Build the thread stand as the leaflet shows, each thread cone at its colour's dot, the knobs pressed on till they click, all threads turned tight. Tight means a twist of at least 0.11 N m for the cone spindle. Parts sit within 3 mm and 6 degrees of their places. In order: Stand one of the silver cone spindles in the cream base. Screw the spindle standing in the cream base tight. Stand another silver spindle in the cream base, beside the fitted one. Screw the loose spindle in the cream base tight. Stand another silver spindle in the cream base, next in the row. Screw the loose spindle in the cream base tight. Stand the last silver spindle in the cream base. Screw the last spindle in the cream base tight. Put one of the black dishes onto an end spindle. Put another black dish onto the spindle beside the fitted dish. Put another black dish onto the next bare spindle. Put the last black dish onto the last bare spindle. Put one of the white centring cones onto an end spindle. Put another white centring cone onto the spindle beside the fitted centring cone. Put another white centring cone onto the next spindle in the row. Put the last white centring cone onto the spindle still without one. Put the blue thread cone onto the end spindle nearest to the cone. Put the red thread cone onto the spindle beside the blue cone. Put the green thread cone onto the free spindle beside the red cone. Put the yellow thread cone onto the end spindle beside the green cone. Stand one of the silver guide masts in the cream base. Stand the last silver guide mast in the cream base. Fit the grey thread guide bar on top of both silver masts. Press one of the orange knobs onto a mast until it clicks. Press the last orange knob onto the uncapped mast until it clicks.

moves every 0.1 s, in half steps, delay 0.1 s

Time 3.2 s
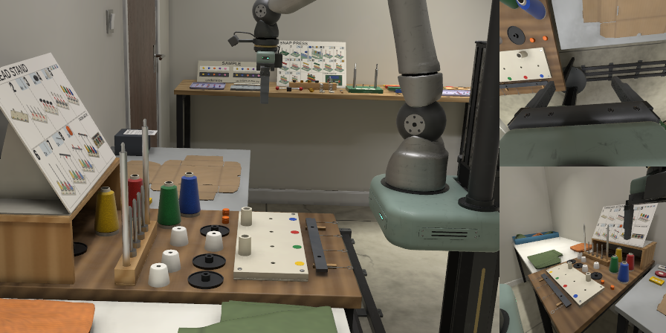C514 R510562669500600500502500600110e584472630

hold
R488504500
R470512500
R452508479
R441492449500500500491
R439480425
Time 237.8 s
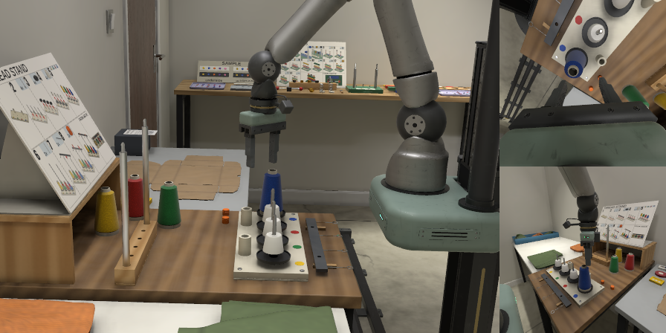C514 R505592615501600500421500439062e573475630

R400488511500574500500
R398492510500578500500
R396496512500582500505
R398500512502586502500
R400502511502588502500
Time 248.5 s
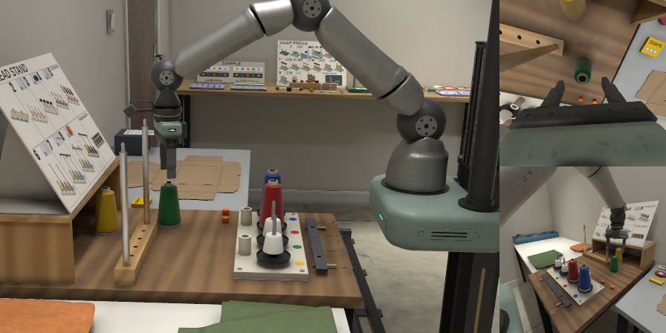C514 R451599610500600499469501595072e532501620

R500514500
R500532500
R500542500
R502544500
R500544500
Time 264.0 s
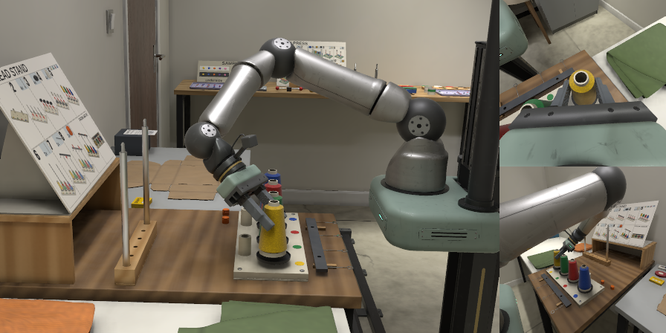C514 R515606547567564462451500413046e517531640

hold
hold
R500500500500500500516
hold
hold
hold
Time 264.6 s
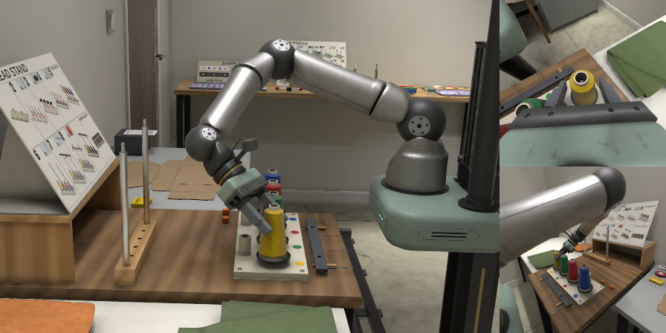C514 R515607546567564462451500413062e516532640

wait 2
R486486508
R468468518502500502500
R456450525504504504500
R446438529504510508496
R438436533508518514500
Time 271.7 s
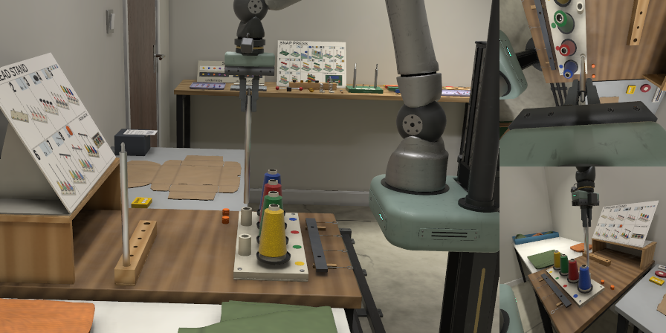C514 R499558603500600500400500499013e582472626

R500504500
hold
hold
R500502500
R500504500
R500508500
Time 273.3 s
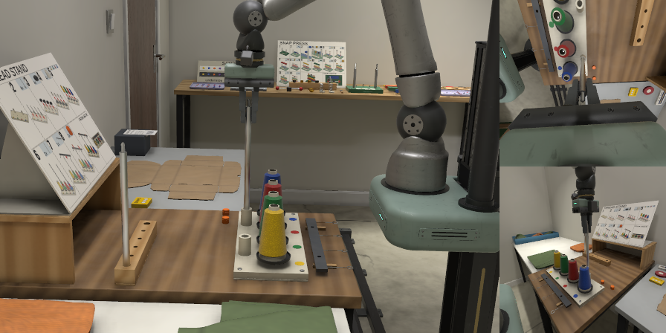C514 R499566603501600500400501499013e579473627

R500530500
R500518500
hold
hold
R500500500500500500517
hold
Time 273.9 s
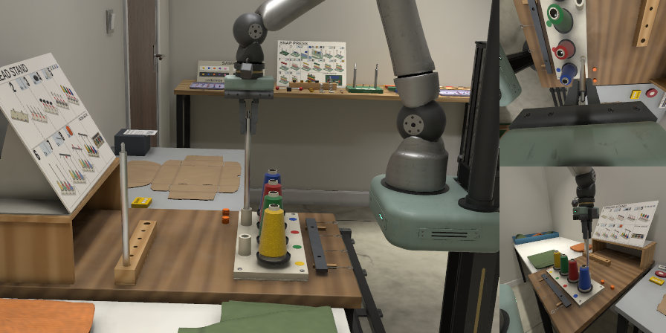C514 R499571603500600500400500499013e576474628

hold
hold
hold
hold
hold
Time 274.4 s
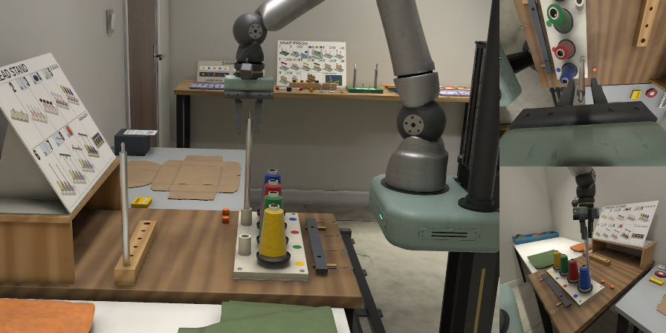C514 R499571603501600500400501499030e576474628

hold
hold
R500474500
R500446500
R500422498
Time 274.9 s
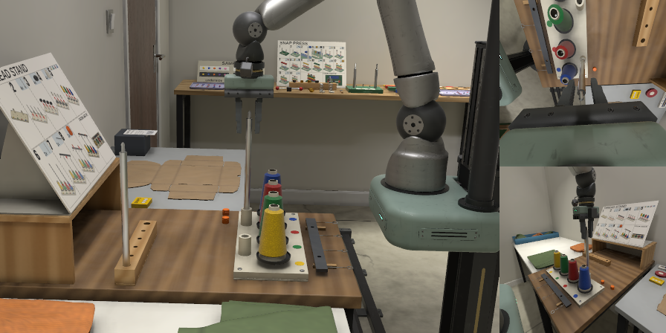C514 R499569603501600500400501499030e577473628

R496408494
R482408474
R467424451
R451464431500504500500
R441500417498510500500e408532519
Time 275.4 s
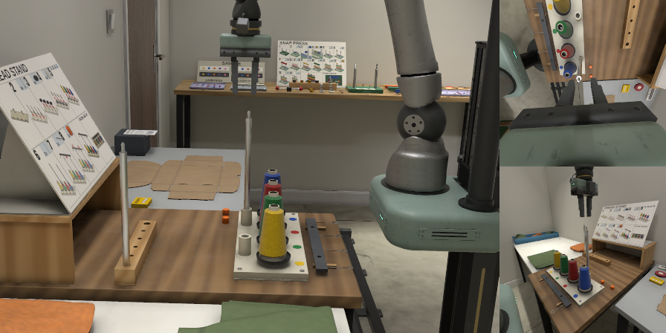C514 R495546597500600500400500499030e580472625

R437526413496520500500
R437540417494530500503
R439548417492536502500
R439552419490542504500
R439554421490544504500
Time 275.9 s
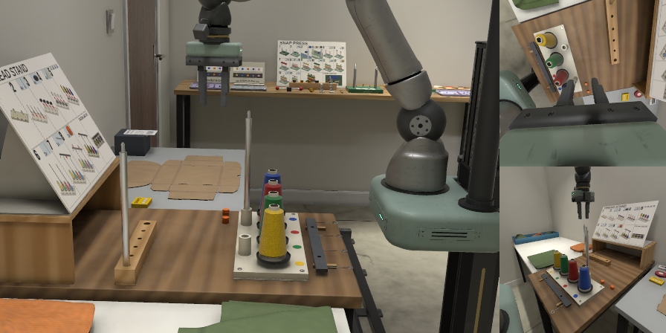C514 R478553574500600496402501521033e555483624

R439552423490546504500
R435554423492546506500
R433550423492544506500
R431546423494538506500
R433540429494532506500
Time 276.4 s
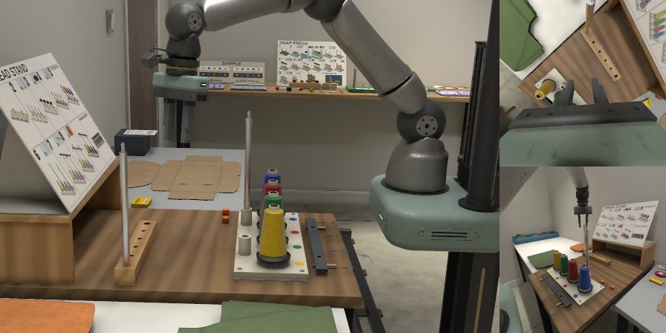C514 R461567553493599489420501559033e538496612

R447528443496522506500
R461514463498512504500
R478506482498506502500
hold
hold
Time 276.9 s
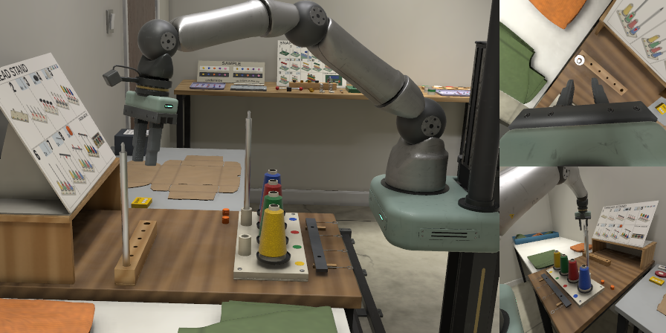C514 R448574539488599488432501573033e529509599

R500498500
hold
hold
hold
R490502490
R478506480
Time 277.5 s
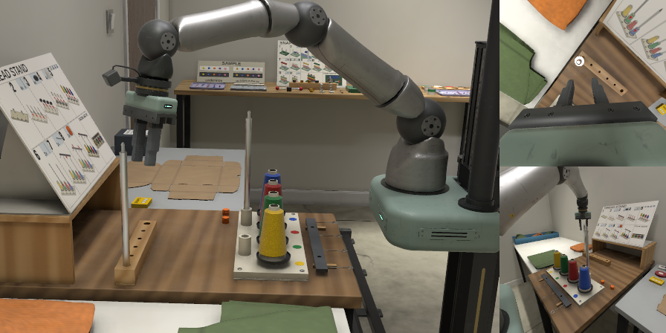C514 R448573539488598488432501573033e529508599

R472510474
R470508474
R474506476
R480506482
R488502492
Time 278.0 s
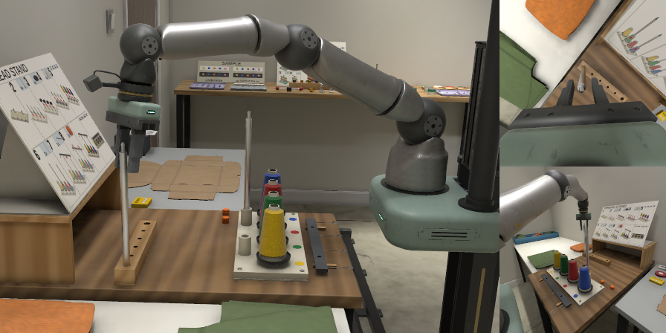C514 R441575532488599488432501573033e524520590

hold
R500500500
R502500500500500500474
R500500500
hold
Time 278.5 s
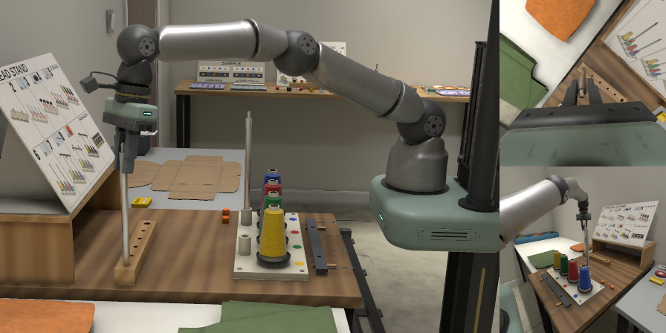C514 R440575532488599488432501573013e523523588

hold
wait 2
R500478500
R502458500
R508448502
R518448508
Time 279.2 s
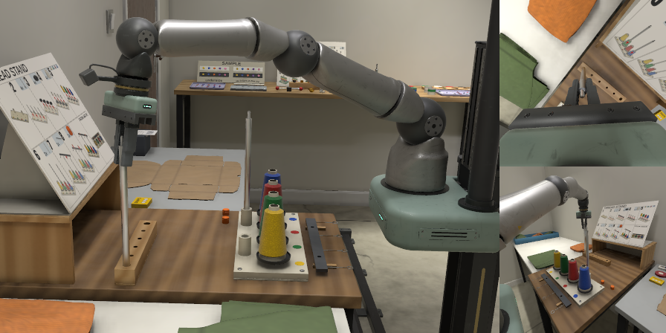C514 R440571532488599488432501573013e523523587

R542456519
R562468529
R575472537e553402573
R585476539500498500500
R593480543
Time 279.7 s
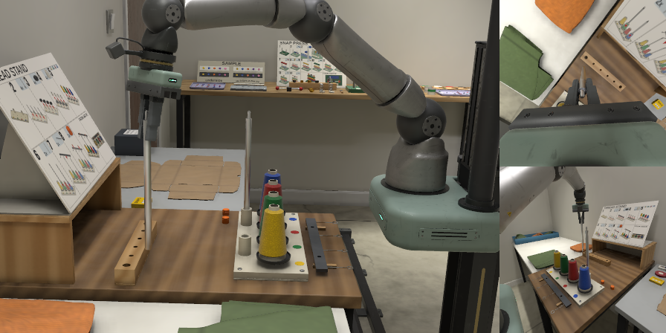C514 R453560538487598487432501573013e533503599

R597482545
R597484545502498498500
R597488545
R597492545500498498500
R597496545500498498500
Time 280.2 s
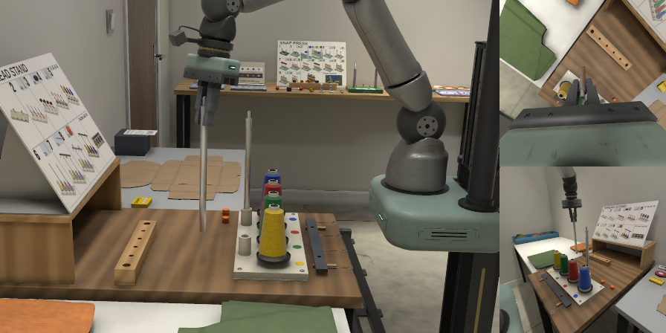C514 R479555550487598488431500572013e557482613

R581504537
R554516523
R526522512
hold
hold
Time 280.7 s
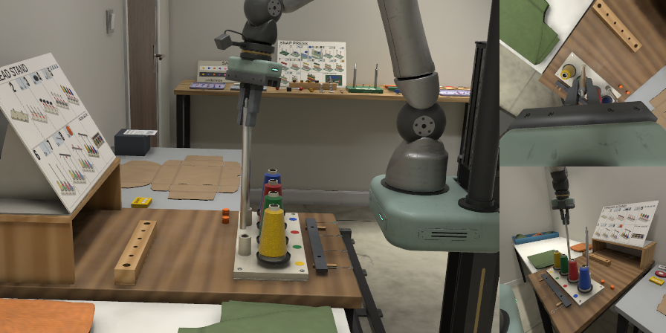C514 R498558558488598487430500572013e575474616

hold
R500500500
hold
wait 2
R500508502
R502516502
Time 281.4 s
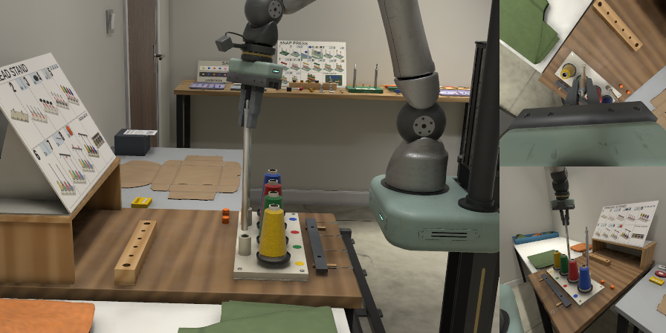C514 R498558559488598488430501572013e575474616

R502512502
hold
R500500500
hold
hold
R500502500
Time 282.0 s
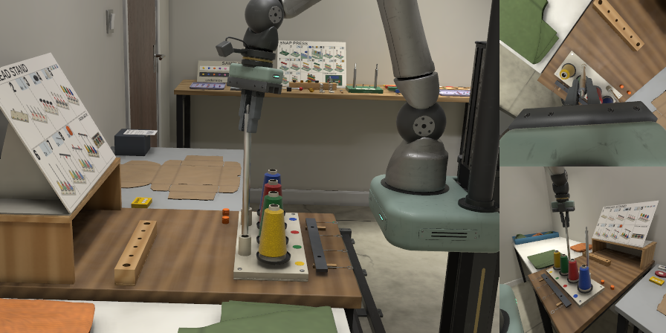C514 R498561559488598488430501572013e575474616

R500506500
R500510500
R500510500
R500508500
R500506500
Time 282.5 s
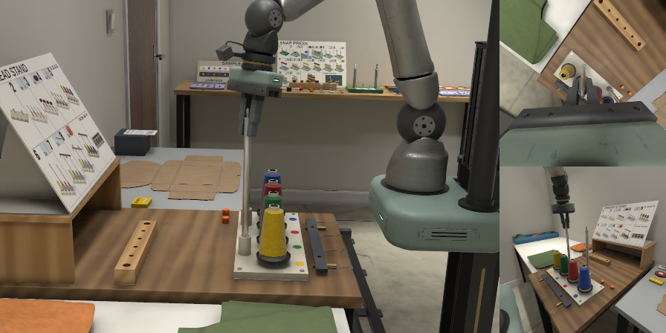C514 R498563559488599488430501571013e574474616

R500504500
hold
hold
hold
R500516500
R500532500
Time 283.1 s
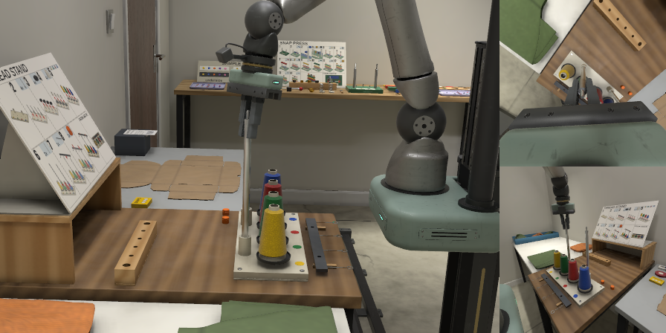C514 R498564559488598488430500572013e574474616

R500536500
R500530500
R500518500
hold
hold
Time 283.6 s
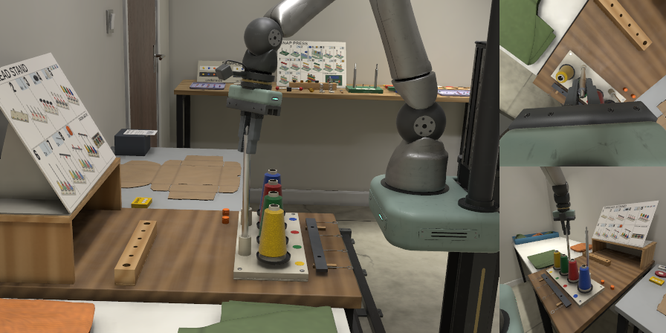C514 R498572559488599488430501572013e570475616

R500498500500500500517
hold
hold
hold
hold
hold
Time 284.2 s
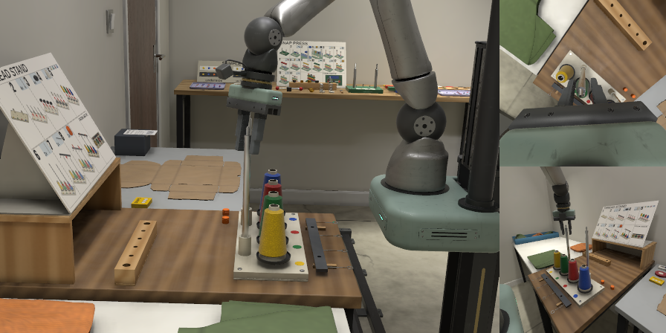C514 R498571559488599488430501572030e570475616

R500478500
R502452500
R508428502
R516424508
R540472523
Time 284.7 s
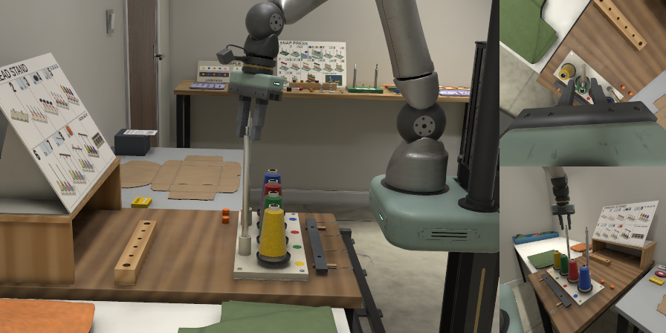C514 R499562559488598487430501571030e575474616

R562532533500496500500
R568568533502486498500
R562578531506472496500
R558584531510452492500
R558586531512438492500
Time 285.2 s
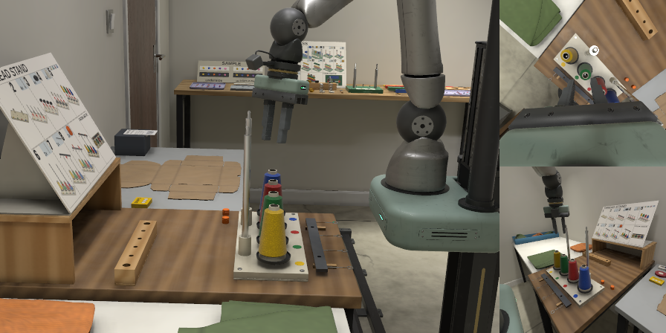C514 R513569567490599488422500563030e588471615

R556586529514434494500
R554586529514436494503
R550588527512448496500e452510511
R548590527508466498500
R546588525504482500500
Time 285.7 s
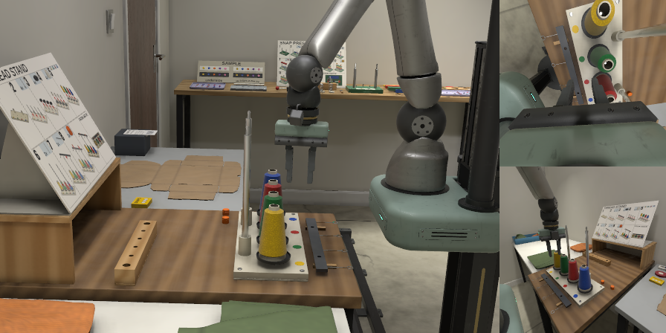C514 R527591574500600497401501514033e579473617

R542584521
R530568514
R518546508
R508522504
R502506502
